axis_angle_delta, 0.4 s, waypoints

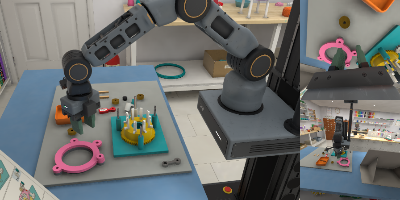R 599 100 73, 0 -1 -100, -76 -65 1, 33. Base. Camera 529 799 573, -15 -84 -52, -99 16 3

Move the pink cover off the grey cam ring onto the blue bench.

position: 3.7 -0.5 -2.4; rotation: 0.00 0.00 -1.00 22.5
